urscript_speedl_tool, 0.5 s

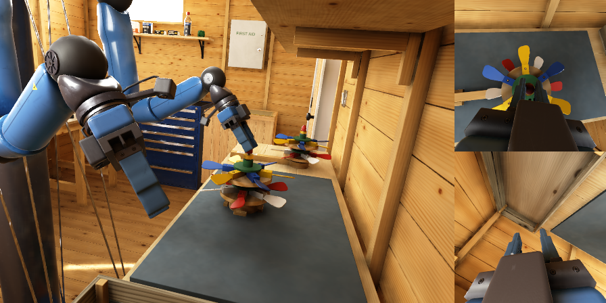R -79 177 352, 57 73 -37, -16 54 82, 40. L 83 220 847, 54 79 -29, -47 0 -88, 21. Base. Camera 432, 2 27 96, 100 -8 0

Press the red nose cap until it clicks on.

speedl(in_tool([0.000, 0.000, 0.000, 0.00, 0.00, 0.00]), a=5) # right
rq_move(147) # right
speedl(in_tool([-0.002, 0.000, 0.002, 0.00, 0.00, 0.00]), a=5) # left
rq_move(166) # left
set_base([0.000, 0.000, 0.000])
